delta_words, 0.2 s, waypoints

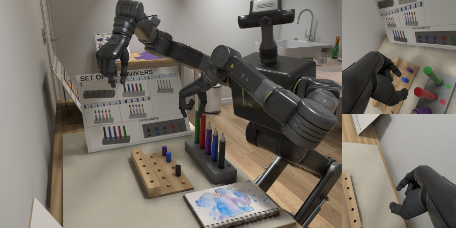R -163 222 877, 0 100 0, -46 0 -89, 17, tips 15 25 124, 15 69 126, 6 44 74, -10 40 66, -21 39 60. L 64 354 940, -1 100 1, 95 2 -30, 17, tips 15 -24 124, 15 -70 125, 6 -43 74, -10 -41 66, -22 -40 58. Base. Camera 536, -1 35 94, 100 2 0

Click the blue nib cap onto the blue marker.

R right 0 cw 1 open 1t500499500i500500500m500500500r500500500l500500500 L left 39 down 40 near 13 tipleft 1 open 1t500501500i501500500m499500499r500500499l501500501 B500500500
